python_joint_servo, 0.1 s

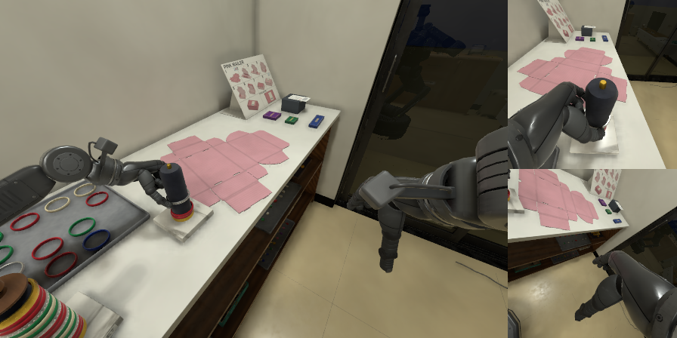R joints 98 55 -53 139 78 -107 75, 392 -194 977, 0 0 -100, 100 0 0, 96, tips 15 -12 123, 21 106 124, 4 106 125, -13 107 122, -28 104 102. L joints 82 60 -66 95 103 -52 26, 566 200 897, -15 -61 -78, -97 24 0, 37, tips 15 -11 125, 15 -80 126, 6 -44 66, -10 -41 59, -22 -41 54. Torso joints 172. Base. Camera 177 0 1267, 80 0 -60, 0 -100 0
right.servo_j([1.711, 0.966, -0.931, 2.421, 1.357, -1.876, 1.301])
right.gripper.move(0.096)
right.move_thumb(0.015, -0.012, 0.123)
right.move_index(0.021, 0.106, 0.124)
right.move_middle(0.004, 0.106, 0.125)
right.move_ring(-0.013, 0.107, 0.122)
right.move_little(-0.028, 0.104, 0.102)
left.servo_j([1.435, 1.053, -1.144, 1.664, 1.799, -0.906, 0.453])
left.gripper.move(0.037)
left.move_thumb(0.015, -0.011, 0.125)
left.move_index(0.015, -0.080, 0.126)
left.move_middle(0.006, -0.044, 0.066)
left.move_ring(-0.010, -0.041, 0.059)
left.move_little(-0.022, -0.041, 0.054)
torso.move(0.172)
base.move(0.000, 0.000, 0.000)

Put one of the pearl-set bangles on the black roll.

left.servo_j([1.378, 1.052, -1.151, 1.662, 1.786, -0.855, 0.423])
left.gripper.move(0.021)
left.move_thumb(0.015, -0.017, 0.124)
left.move_index(0.015, -0.074, 0.125)
left.move_little(-0.021, -0.040, 0.054)
